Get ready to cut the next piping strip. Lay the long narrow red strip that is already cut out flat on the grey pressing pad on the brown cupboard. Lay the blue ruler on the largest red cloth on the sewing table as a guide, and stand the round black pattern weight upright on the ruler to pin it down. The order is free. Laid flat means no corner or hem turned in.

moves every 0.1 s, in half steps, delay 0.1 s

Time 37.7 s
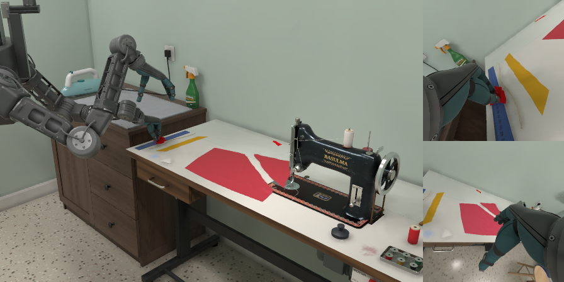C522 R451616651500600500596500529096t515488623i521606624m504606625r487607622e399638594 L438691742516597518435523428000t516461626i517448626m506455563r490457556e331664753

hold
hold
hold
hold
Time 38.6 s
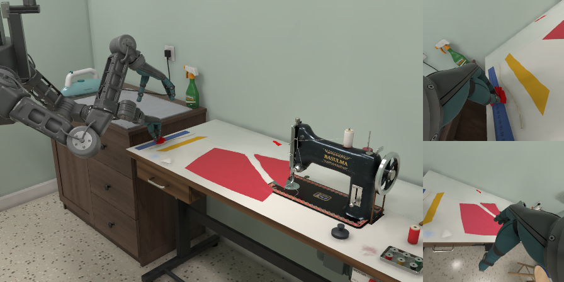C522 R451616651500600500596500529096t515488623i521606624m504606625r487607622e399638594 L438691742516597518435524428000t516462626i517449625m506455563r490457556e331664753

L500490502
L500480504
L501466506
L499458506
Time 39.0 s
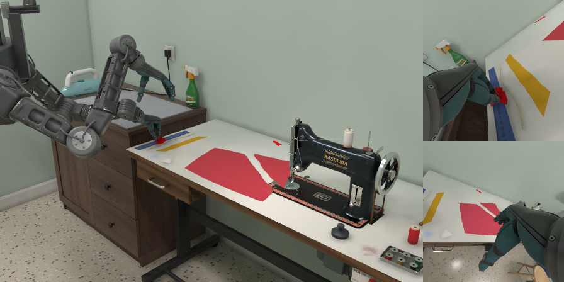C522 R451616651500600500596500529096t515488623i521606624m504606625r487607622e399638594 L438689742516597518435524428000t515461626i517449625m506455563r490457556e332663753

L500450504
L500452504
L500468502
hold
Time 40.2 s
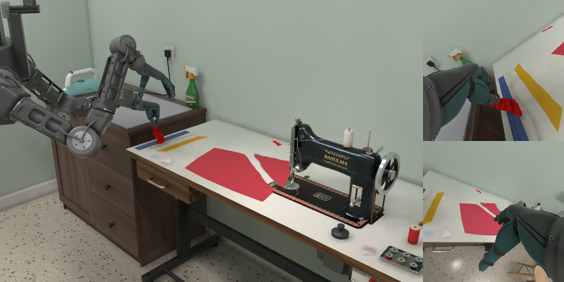C522 R450616651500600500596500529096t515488623i521606624m504606625r487607622e399638594 L437672744518596522437528428000t515461626i517449625m506455563r490457556e335660755

L486386516518490486500
L482386516518490486500
L478386521518490486500
L471392530519488488500
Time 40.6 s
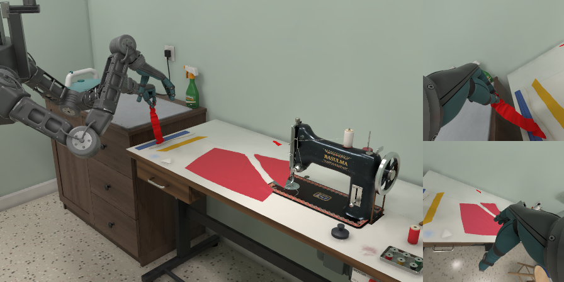C522 R451616651500600500596500529096t515488623i521606624m504606625r487607622e399638594 L435649748526590534445543428000t515461626i517449625m506455563r490457556e339655759

L460400541515486490500
L450412554513484492500e498488518
L439424564509482495500e488510501
L434438570509482495500e480528484
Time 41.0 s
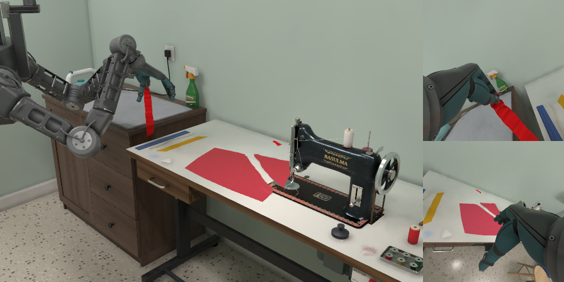C522 R451616651500600500596500529096t515488623i521606624m504606625r487607622e399638594 L427628756529584546456554429000t515461626i517449625m506455563r490457556e341651763

L430444575507482495500e477534478
L433458582506480497500e478536470
L440474590502476500500e481534462
L451498594498470500500e487532455
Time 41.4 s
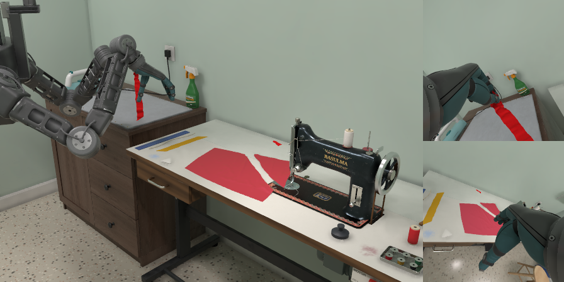C522 R451616651500600500596500529096t515488623i521606624m504606625r487607622e399638594 L414617771525581553466559426000t515461626i517449625m506455563r490457556e337657759

L461518595492466503500e491518475
L469536596488466503500
L473540598486466504500
L475546594484468502500
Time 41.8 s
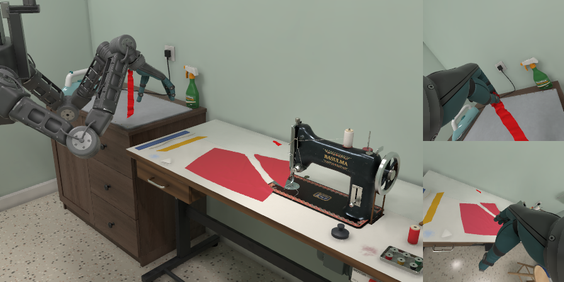C522 R451616651500600500596500529096t515488623i521606624m504606625r487607622e399638594 L405619790513584553482554418000t515461626i517449625m506455563r490457556e335661754

L476554589480474502500
L478562583474480501500
L477568581470484498500
L477572577467486496500
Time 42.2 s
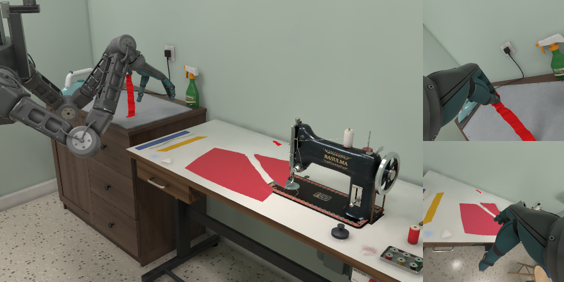C522 R451616651500600500596500529096t515488623i521606624m504606625r487607622e399638594 L399630808502591542497542409000t515461626i517449626m506455563r490457556e333661756

L477576577467488496500e493500511
L479576575468488498500
L477576577466488498500
L479576577465488496500
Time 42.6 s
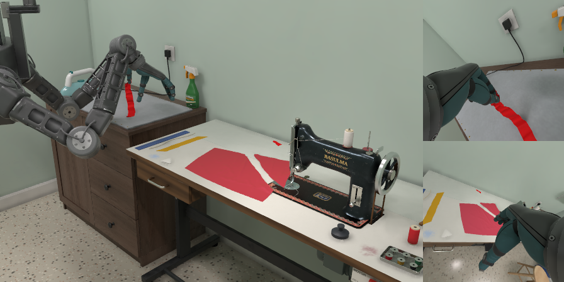C522 R451616651500600500596500529096t515488623i521606624m504606625r487607622e399638594 L395645823501598520507520402000t514461626i517449626m506455563r490457556e332661757

L477576577465486496500
L477576577468486498500
L477576577468488498500
L478572573469488496500
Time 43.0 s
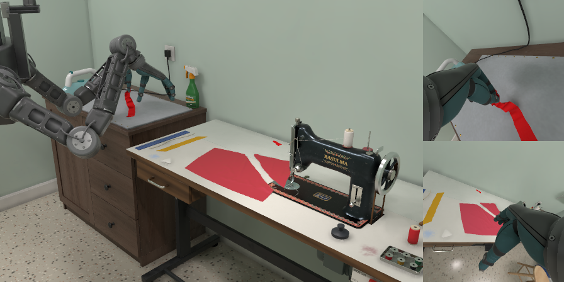C522 R451616651500600500596500529096t515488623i521606624m504606625r487607622e399638594 L390661837503600495516495401000t514461626i517448626m506455563r490457556e334657762

L480562567473490495500
L481550559477490497500
L482538554483490496500
L484532550485490496500
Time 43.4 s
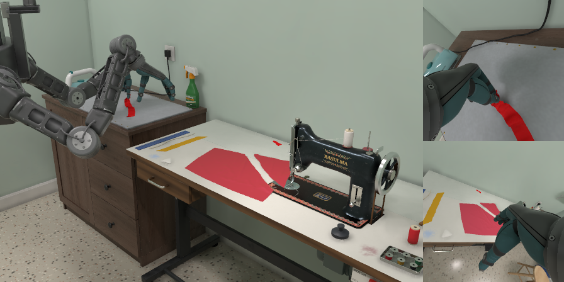C522 R451616651500600500596500529096t515488623i521606624m504606625r487607622e399638594 L387674850506597476523475406000t514461626i517448626m506455563r490457556e336650770

L483528548487492495500
L486522538490494497500
L492510521
hold
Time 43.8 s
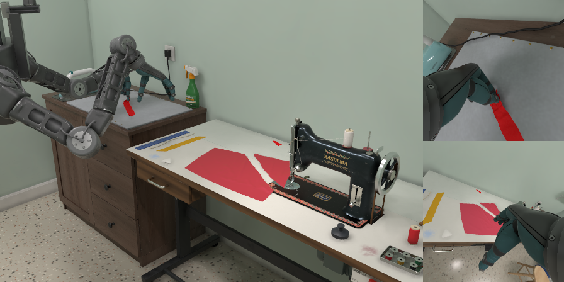C522 R451616651500600500596500529096t515488623i521606624m504606625r487607622e399638594 L384679859510594467527465410000t514461626i517448626m506455563r490457556e336643777

hold
hold
hold
L500498500506500501500
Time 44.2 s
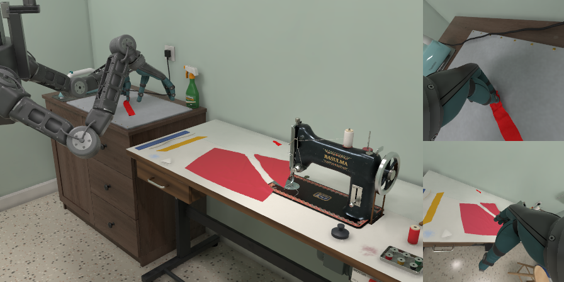C522 R451616651500600500596500529096t515488623i521606624m504606625r487607622e399638594 L384680859510594467527465410000t514461626i517448626m506455563r490457556e336642778

L500498500513500505500t501493498i501506498m500500502r500501502
L500498498521500508500t501505499i499493500m500501507r500501505
L500498500525500507500t501514499i498482501m500502508r500504508
L500500502529500509500t501515499i498480501m500500506r500502508
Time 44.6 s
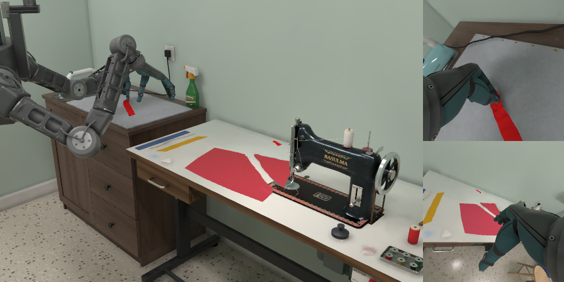C522 R451616651500600500596500529096t515488623i521606624m504606625r487607622e399638594 L383679860508596474528473408000t514461625i516448626m506456565r490458558e335645776

L498500504529500509500i499487499m500499504
L499500506529500509500t500504500i500497499m500500502
L499498506529500509500m500500502
L499490506531500510500m500500502
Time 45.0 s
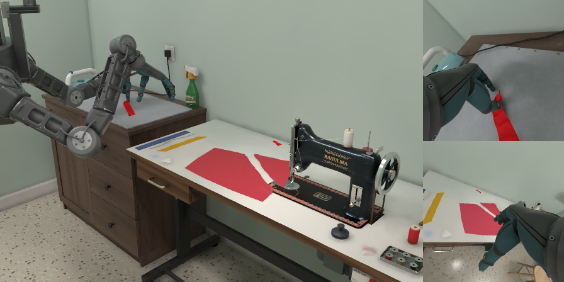C522 R451616651500600500596500529096t515488623i521606624m504606625r487607622e399638594 L383679861502600494530493405017t515475624i515430625m506456572r490460566e332651771

L498482504531500510500
L500472500527500509500m500500501
L502462498525500507500
L503456492523500507500
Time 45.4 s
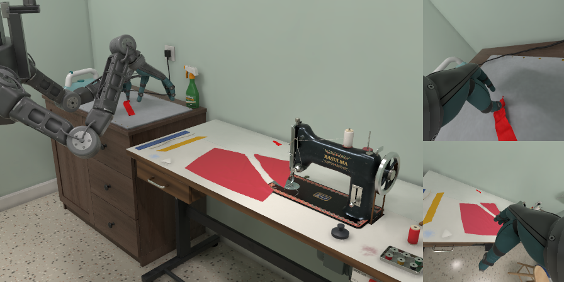C522 R451616651500600500596500529096t515488623i521606624m504606625r487607622e399638594 L382676863496599514529515406017t515475625i515431625m506456574r490460566e329655769

L505456489519500506500
L503470490510500503500
L502488496504500502500
hold
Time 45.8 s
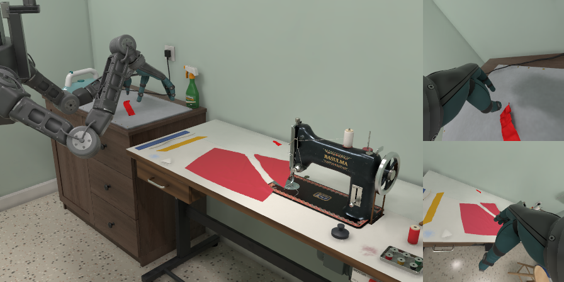C522 R451616651500600500596500529096t515488623i521606624m504606625r487607622e399638594 L383668862492596527529528408017t515475625i515431625m506456574r490460566e328657768

hold
hold
L501518510
L502536518
